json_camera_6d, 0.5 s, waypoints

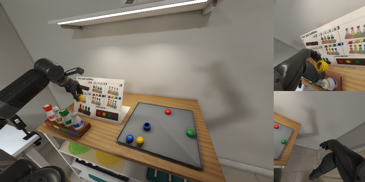R 382 12 136, 7 87 49, 63 -42 65, 96, tips 15 -12 123, 21 106 124, 4 106 125, -13 107 122, -28 104 102. L -344 33 581, 8 87 48, 24 45 -86, 37, tips 16 -20 124, 25 -72 125, 6 -72 125, -10 -43 56, -22 -42 51. Base. Camera 512, -7 -87 -49
{"right": {"position": [0.382, 0.012, 0.136], "rotation": [-0.770, -0.261, 0.582, 0.634, -0.417, 0.651], "gripper": 0.096, "thumb": [0.015, -0.012, 0.123], "index": [0.021, 0.106, 0.124], "middle": [0.004, 0.106, 0.125], "ring": [-0.013, 0.107, 0.122], "little": [-0.028, 0.104, 0.102]}, "left": {"position": [-0.344, 0.033, 0.581], "rotation": [0.967, -0.184, 0.177, 0.244, 0.454, -0.857], "gripper": 0.037, "thumb": [0.016, -0.020, 0.124], "index": [0.025, -0.072, 0.125], "middle": [0.006, -0.072, 0.125], "ring": [-0.010, -0.043, 0.056], "little": [-0.022, -0.042, 0.051]}, "base": [0.000, 0.000, 0.000]}

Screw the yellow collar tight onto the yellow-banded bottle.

{"right": {"position": [0.381, 0.012, 0.136], "rotation": [-0.770, -0.261, 0.583, 0.634, -0.415, 0.652], "gripper": 0.096, "thumb": [0.015, -0.012, 0.123], "index": [0.021, 0.106, 0.124], "middle": [0.004, 0.106, 0.125], "ring": [-0.013, 0.107, 0.122], "little": [-0.028, 0.104, 0.102]}, "left": {"position": [-0.499, 0.026, 0.581], "rotation": [0.898, -0.265, 0.351, 0.434, 0.411, -0.801], "gripper": 0.022, "thumb": [0.018, -0.053, 0.114], "index": [0.022, -0.054, 0.120], "middle": [0.006, -0.056, 0.120], "ring": [-0.010, -0.043, 0.056], "little": [-0.022, -0.042, 0.051]}, "base": [0.000, 0.000, 0.000]}
